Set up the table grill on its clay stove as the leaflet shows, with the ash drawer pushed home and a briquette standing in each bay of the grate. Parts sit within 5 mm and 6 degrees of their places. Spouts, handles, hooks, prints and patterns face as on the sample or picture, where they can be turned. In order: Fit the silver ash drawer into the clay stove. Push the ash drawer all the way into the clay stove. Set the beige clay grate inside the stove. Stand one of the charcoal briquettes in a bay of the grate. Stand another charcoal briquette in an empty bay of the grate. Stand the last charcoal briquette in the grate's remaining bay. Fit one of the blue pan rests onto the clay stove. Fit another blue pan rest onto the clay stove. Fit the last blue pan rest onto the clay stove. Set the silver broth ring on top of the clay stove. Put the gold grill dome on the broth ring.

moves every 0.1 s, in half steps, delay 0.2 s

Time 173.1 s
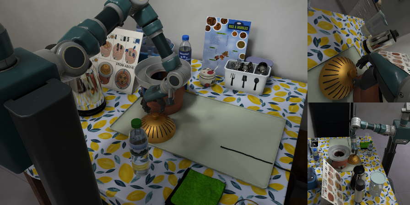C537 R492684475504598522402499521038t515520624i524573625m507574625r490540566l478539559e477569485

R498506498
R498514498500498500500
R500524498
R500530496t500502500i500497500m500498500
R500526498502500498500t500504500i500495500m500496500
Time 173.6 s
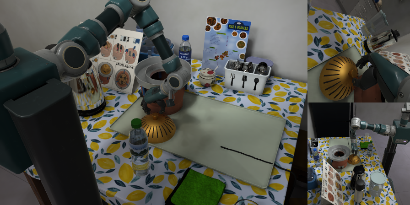C537 R492686475503598522402499520038t515520624i524573625m507574625r490540566l478539559e478570485

R498518498m500496500
Rt500504500i500495500m500496500
Ri500495500m500496500
Rt500503500i500495500m500496500
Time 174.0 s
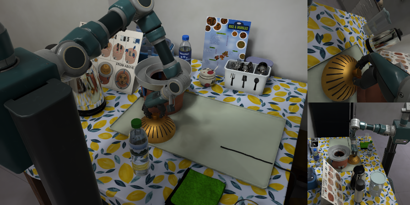C537 R493691474504597522402499520030t515524624i524569625m507570625r490540566l478539559e481574485

Rt500503500i500495500m500496500
Rt500503500i500495500m500496500
Rt500503500i500495500m500501500
Rt500499500i500495500m500501500
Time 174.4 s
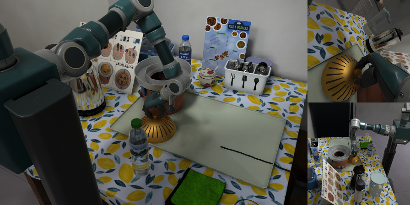C537 R493691474504597522402499520022t515527624i524563625m507566625r490540566l478539559e481575484

R498496498t500505499i500497499m500497499
R498490498t501515496i499493497m499491497r500500497l501500498
R496480496t501517495
R495470489t501518494i498493497m499492497r500500497l501500497
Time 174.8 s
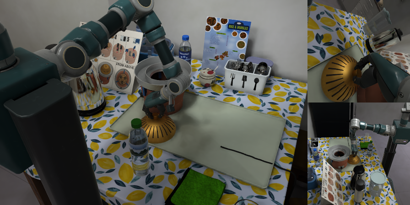C537 R493691474504597522402500520021t515527624i524560626m507565625r490540566l478539559e480574485

R492464481t501520494i498492497m500490497r500500497
R487458473t501521493i498490496m500489496r500500497l501500498
R483454466t502523492i498488496m500487495r500500497l500500498
R482450462t502524491i498488495m499486494r500500497l500500498
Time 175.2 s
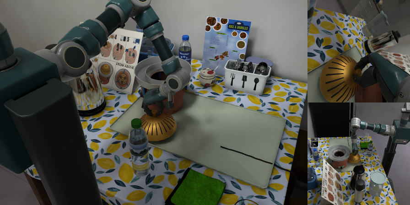C537 R492685472504597522402500520017t516530623i524559625m506565625r490540562l479539556e478571485

R485442464l500500498
R489430473r500501497l500501498
R492414483e453460508
R495402489
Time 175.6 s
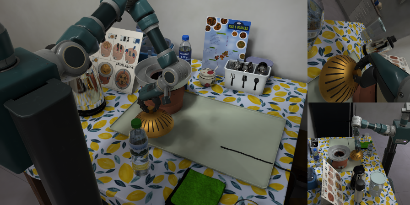C537 R488673465504597523402500520016t516531623i524559625m506565625r490540559l479540554e474565486

R497398494t501523492r499501499l500501498
R498398498498498502500
R502400504
R504408516r500501499e450468497
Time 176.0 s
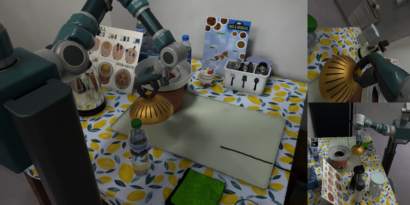C537 R488652463504597523402500520016t516531623i524559625m505565625r490541557l478541552e462554487

R508426539500498500500e456478498
R514446564500496500500e466484497
R522470586500494500500e482494498
R527486601502494500500e496504504
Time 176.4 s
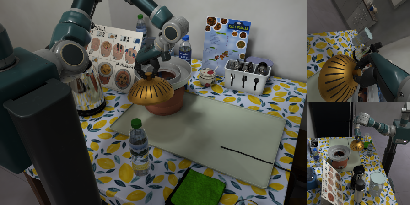C537 R489634469503597522402499518016t516531623i524559625m505565625r490542556l478541551e451547486

R528496609502494500500
R528502611
R528508609502496498500e525524508
R526512607502494498500e533534511
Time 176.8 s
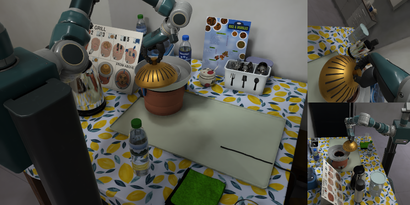C537 R495632492502598522401499514016t516531623i524559625m505565625r490542556l478541551e448546486

R523518595502494500500e539536510
R520518580502496500500t501523491m500485493r500501500e541536508
R517516556e533532507
R509512531502498498500
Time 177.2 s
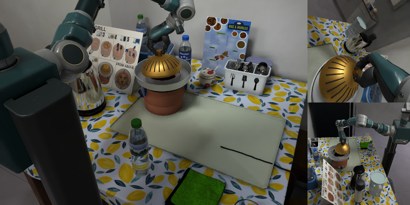C537 R501635514501598521400499510015t516531623i524559625m505565625r490542556l478541551e454552488

R503512510
R500514500
R500510496
R500504498502500500500
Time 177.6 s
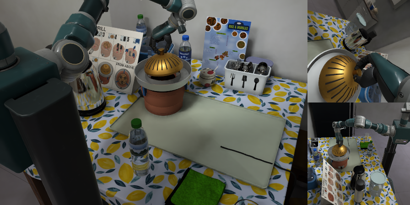C537 R503639521501598522400499508015t515531623i524559624m506565625r490543556l478541551e457556489

R500500498
hold
hold
hold
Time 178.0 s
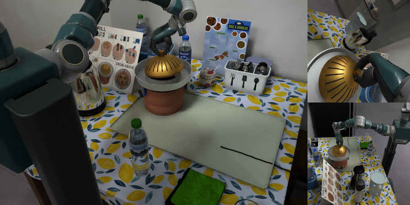C537 R503640521501597523400499509015t515531623i524559624m506565625r490543556l478541551e458556489

hold
R500498496502500502500
R501500494506498505500
R505504494509496509500
R507506493511496511500
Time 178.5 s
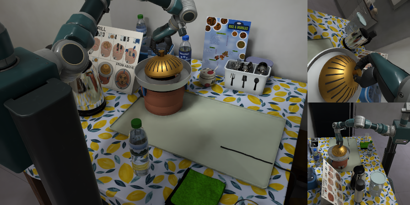C537 R503640521500597523400498508015t515531623i524559624m506565625r490543556l478541551e459557489

R507510493511496511500
R503510494509498509500t500522492
R500508496
R498506496502500502500
